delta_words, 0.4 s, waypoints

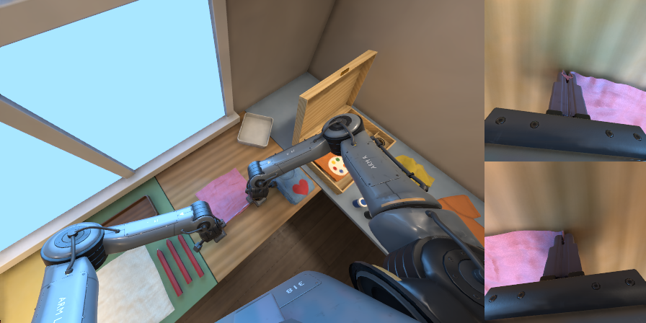R 60 823 150, 0 100 0, 61 0 -79, 3. L -111 822 10, 1 100 0, -61 0 79, 2. Base. Head -25 67. Camera 846, 0 92 40, 100 0 0

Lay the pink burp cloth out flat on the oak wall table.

R right 3 down 1 tipnear 6 tipright 5 close 3 L right 1 down 2 near 2 tipnear 6 tipright 4 close 2 B500500500
